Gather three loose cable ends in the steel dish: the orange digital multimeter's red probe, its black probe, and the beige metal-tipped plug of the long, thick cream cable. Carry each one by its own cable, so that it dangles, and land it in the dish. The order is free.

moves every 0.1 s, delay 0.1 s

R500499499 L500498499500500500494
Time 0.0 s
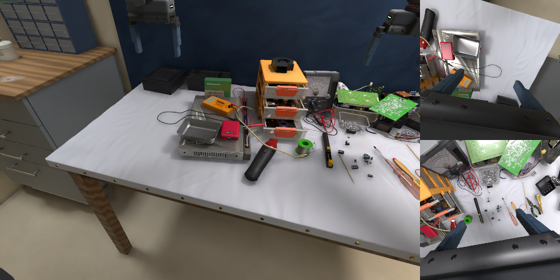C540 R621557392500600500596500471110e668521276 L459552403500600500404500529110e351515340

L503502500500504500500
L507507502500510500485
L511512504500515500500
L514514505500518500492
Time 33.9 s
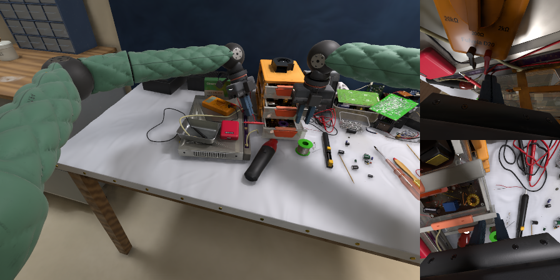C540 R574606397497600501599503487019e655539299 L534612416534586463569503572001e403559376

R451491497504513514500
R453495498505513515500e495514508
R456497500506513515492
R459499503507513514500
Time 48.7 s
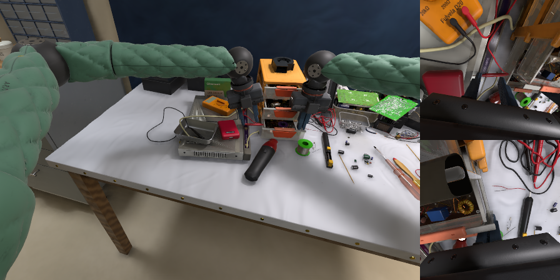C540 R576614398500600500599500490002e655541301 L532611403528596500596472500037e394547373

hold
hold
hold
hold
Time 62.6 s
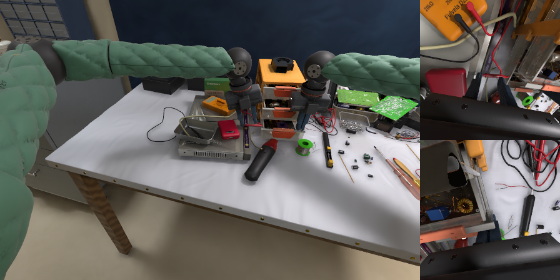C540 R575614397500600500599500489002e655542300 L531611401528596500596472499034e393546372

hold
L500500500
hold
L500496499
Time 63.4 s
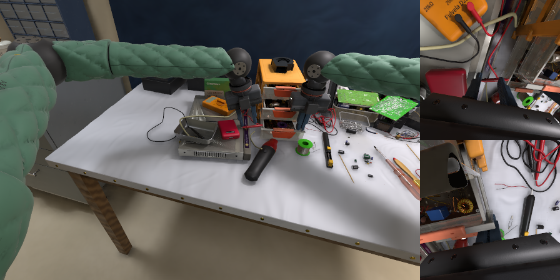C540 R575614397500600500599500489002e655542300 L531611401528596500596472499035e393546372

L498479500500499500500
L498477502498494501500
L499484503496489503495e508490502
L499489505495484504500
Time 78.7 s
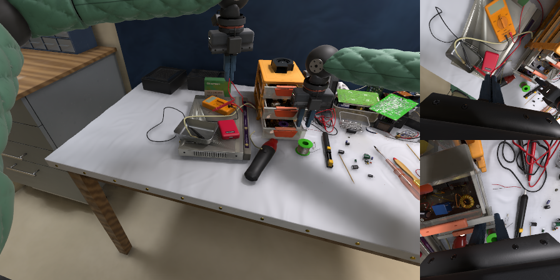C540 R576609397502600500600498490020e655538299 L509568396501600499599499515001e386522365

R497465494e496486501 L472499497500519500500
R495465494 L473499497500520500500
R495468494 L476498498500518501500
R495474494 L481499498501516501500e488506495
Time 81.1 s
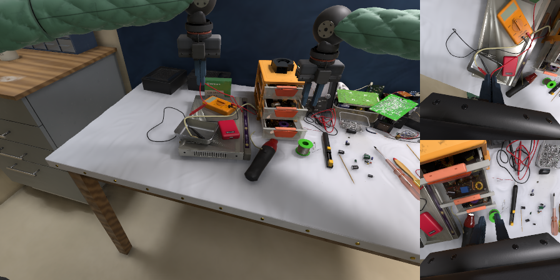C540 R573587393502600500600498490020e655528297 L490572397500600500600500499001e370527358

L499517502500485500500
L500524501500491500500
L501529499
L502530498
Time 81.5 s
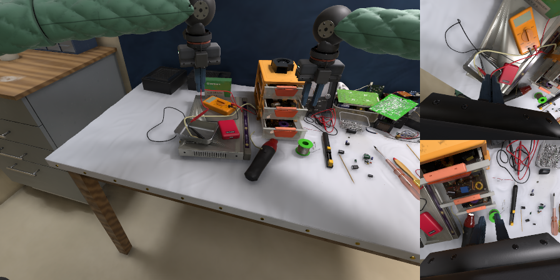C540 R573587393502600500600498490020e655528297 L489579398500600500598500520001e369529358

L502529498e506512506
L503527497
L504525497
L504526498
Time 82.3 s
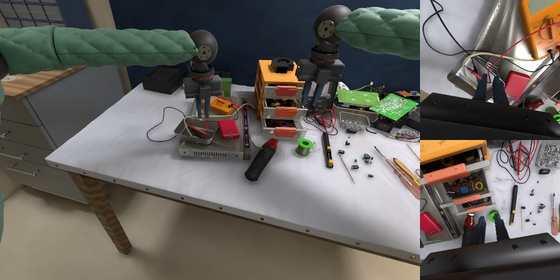C540 R573587393502600500600498490020e655528297 L491602397500600499598500520024e370538360

hold
R501499499
hold
hold
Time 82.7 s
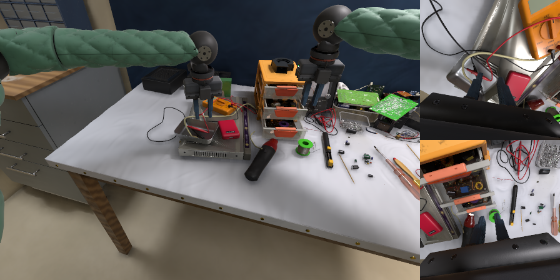C540 R573587393502600500600498490020e655528297 L491601397500600500598500520032e370539361

hold
R498497499501495500504 L500488499e505495502
R496496498501489500509 L500477498
R494496498502485500500 L501463496
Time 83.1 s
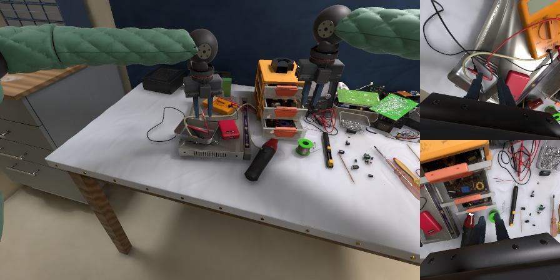C540 R573587393502600501600498495029e655528297 L491599397500600499598500520032e370538360

R494496498502483499506e496501505 L502457494
R493495499503481499500 L506455489
R493495499503481500505 L510458484e510481502
R493497499502481500500 L511466482
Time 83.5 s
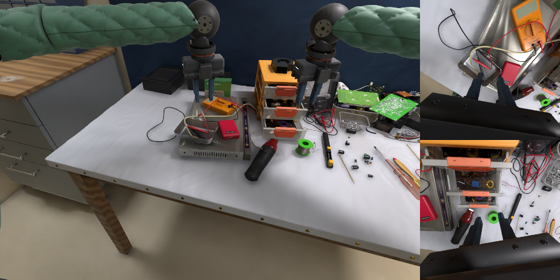C540 R570585393502600505598497520040e655528298 L492582394501600500598499520032e370531359

R493498499502481499504 L509474485
R492499501503481498500 L505487491
R493499502503481498503
R493501503502481498500e494504508
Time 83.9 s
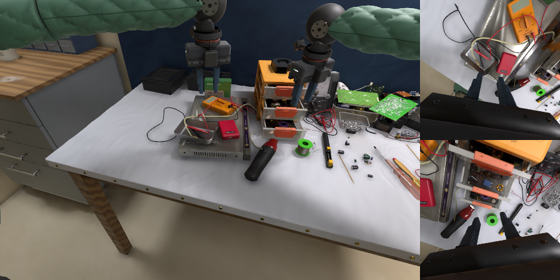C540 R567585393502600509589494546047e654529299 L495574390500600500598500520032e372526359

R493503504502482498503e493505509
R492504506503482498500e492505510
R492505506503482497500
R492505507503481497500
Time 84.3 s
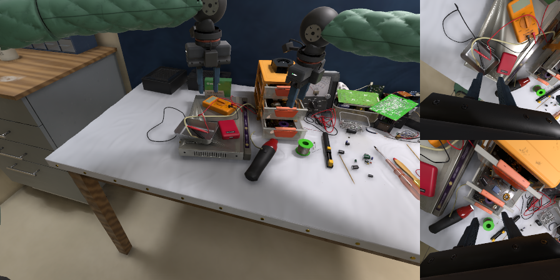C540 R564587396503599512573490567050e653529300 L495574390500600499598500520032e373526359

R493506507503481497504
R493506507503481497500
R493506507503482496500
R492506507502482496500
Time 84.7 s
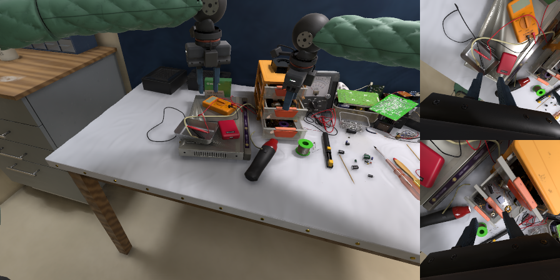C540 R560590399504598517552484584054e651531303 L495574390500600499598500520032e373526359

R492506507502481497504e491504510
R492506507503481497500e493505508
R493505507503482497500
R493506506503484497500
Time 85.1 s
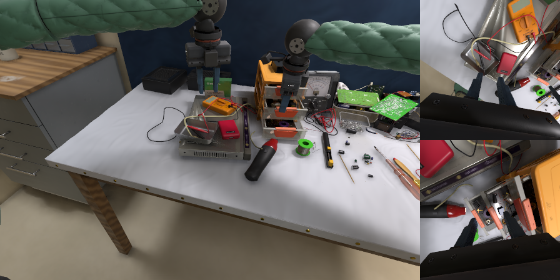C540 R557593403504598521527479594058e648532306 L495574390500600499598500520032e373526359

R494504505502486498500
R497502502501491499500
hold
hold
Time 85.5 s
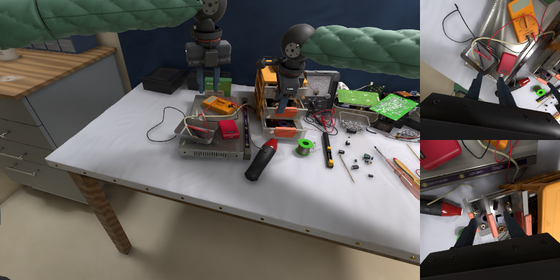C540 R555595405502597524510476597058e647534307 L495574390500600499598500520032e373526359

R500498499
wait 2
R500506500
R500514501
R501519501
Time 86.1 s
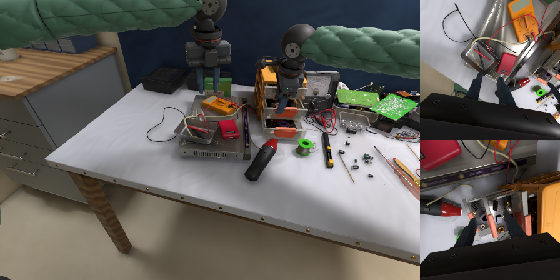C540 R555596405502597524510476597058e647534308 L495574390500600499598500520032e373526359

R501518501e496511506
R501515502
R500512503
R500506503
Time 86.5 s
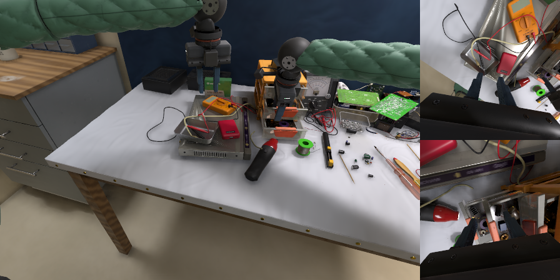C540 R555604406502597524510476597058e647538309 L495574390500600499598500520032e373526359

R501502503
R502499503
R502499503
R501498503
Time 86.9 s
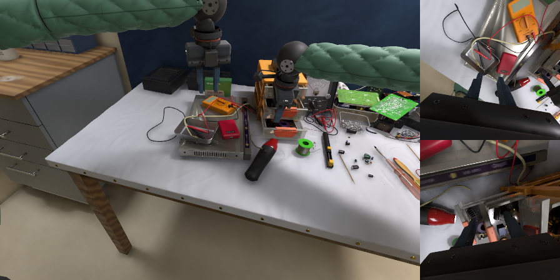C540 R555606408502597524510476597058e646539310 L495574390500600499598500520032e373526359

R500499503
hold
hold
R501498499
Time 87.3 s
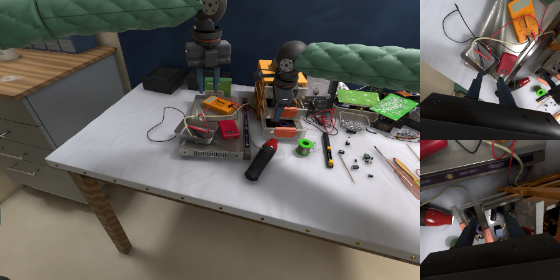C540 R555606409502597524510476597058e645539310 L495574390500600499598500520032e373526359

hold
R501497498
R499494493
R498490489
R498482489
R499474492e499490499
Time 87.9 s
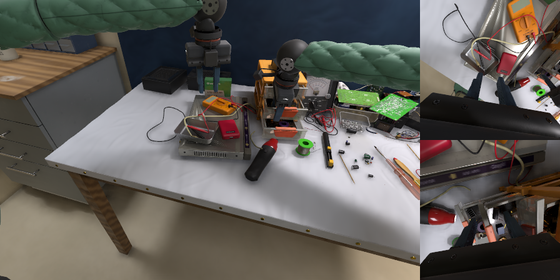C540 R554604407502597524510476597058e646539309 L495574390500600499598500520032e373526359

R500471494
R500475494
R500485496
hold
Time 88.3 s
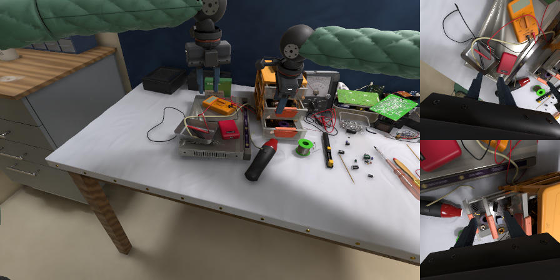C540 R554594405502597524510476597058e647534308 L495574390500600499598500520032e373526359

hold
R500499499500500500460
R500498498500500500460
R500498498500500500460
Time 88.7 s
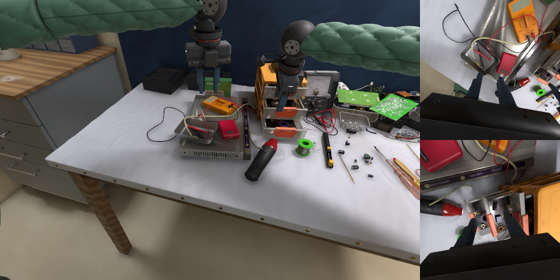C540 R554593405502597524510476597058e647533307 L495574390500600499598500520032e373526359

R501498499501500500460
R501499499501500500469
R501499499500500500500
hold
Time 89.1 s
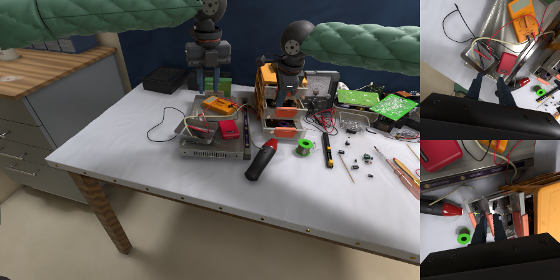C540 R554593405502597524510476596004e647533307 L495574390500600499598500520032e373526359

hold
R500499500501500500500
R501501507504500500500
R501504515508500499500
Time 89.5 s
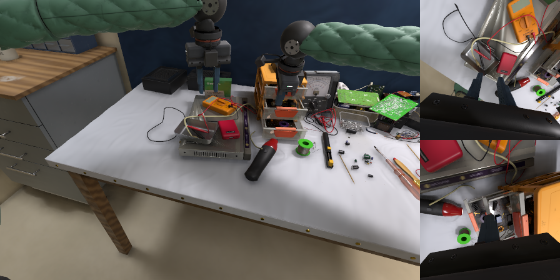C540 R554593405502597524510476596000e647533307 L495574390500600499598500520032e373526359

R501508519511500499500
R501512520513500499500e497510505
R502515516513500499500
R501515511511500499500
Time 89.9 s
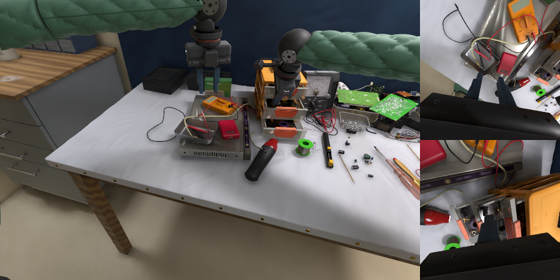C540 R554597412504593537510463592000e646535308 L495574390500600499598500520032e373526359

R501514507508500499500
R501510506505500499500
R501505505503500500500
R501501504503500500500
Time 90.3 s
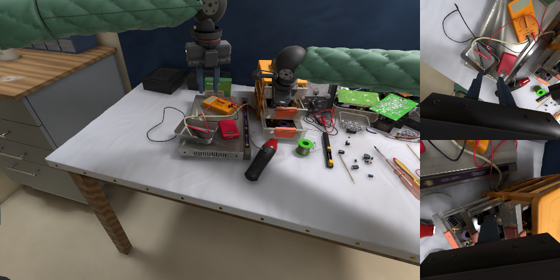C540 R554603417505588548509452587000e647539309 L495574390500600499598500520032e373526359

R501499503504500500500
R501499502504500500500
R501499503503500500500
R501499503503500500500
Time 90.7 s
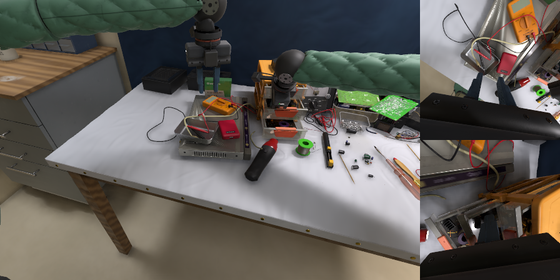C540 R555603419505585552509448585000e647540309 L495574390500600499598500520032e373526359

hold
hold
hold
R500496494497500500500
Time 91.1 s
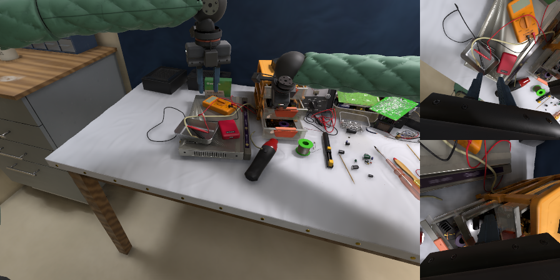C540 R555604420505584554509446583000e647540309 L495574390500600499598500520032e373526359

R500492489493500500500
R499484487491500501500
R499478486490500501500e494487503
R498476484488500501500
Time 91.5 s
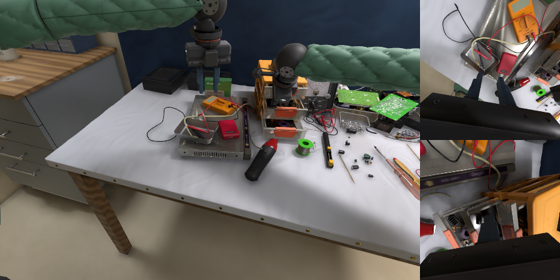C540 R554600416505589546509454588000e647538308 L495574390500600499598500520032e373526359

R497477482486500502500
R496485479483500502500
R495491477482500502500
R494496476481500502500
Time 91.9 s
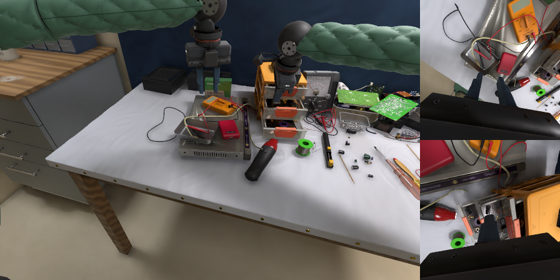C540 R553592408503597526510474596000e645533309 L495574390500600499598500520032e373526359

R494499476482500502500
R495509480485500501500e491509510
R496521485489500501500e492514510
R497532491e494518509
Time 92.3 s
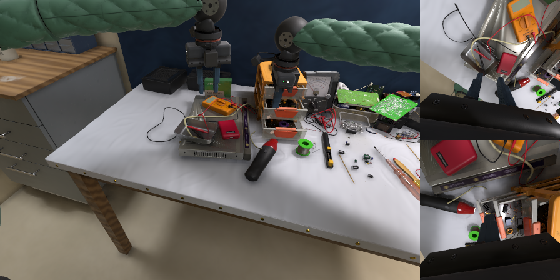C540 R550595400500600503510497599000e643533311 L495574390500600499598500520032e373526359

R498536495
R499533497
R500525497500500500500
R500516497
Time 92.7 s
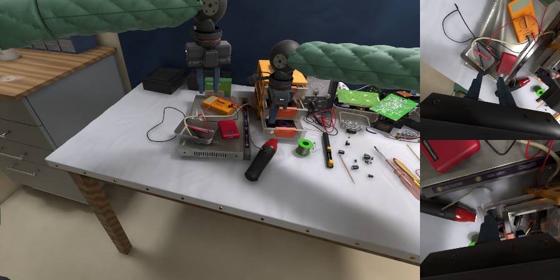C540 R549609398500600500510500599000e642540313 L495574390500600499598500520032e373526359

R500507497
R500502496
R500500496
R500499496
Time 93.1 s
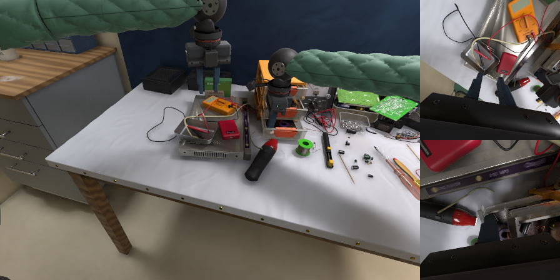C540 R549612397500600500510500599000e643543313 L495574389500600499598500520032e373526359

R500499496
hold
hold
hold
R501495500 L488496498501500500505
